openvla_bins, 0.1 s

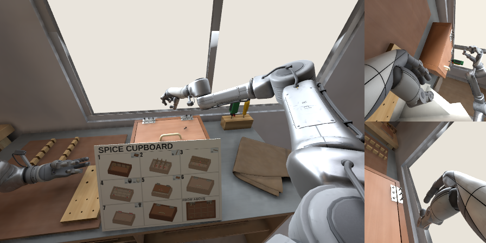R -79 -87 807, -33 56 76, -86 -51 0, 6, tips 17 35 122, 18 67 124, 7 46 80, -11 43 71. L -403 162 570, 94 -23 -23, -28 -19 -94, 24, tips 15 -30 134, 26 -70 135, 6 -70 136, -11 -44 71. Base. Head -26 35. Camera 597, 0 -82 -58

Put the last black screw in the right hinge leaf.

139 138 128 115 146 134 15 128 128 128 128 128 128 128 128 128 128 128 128 128 128 128 128 128 128 59 128 128 128 128 128 128 128 128 128 128 128 128 128 128 128 128 128
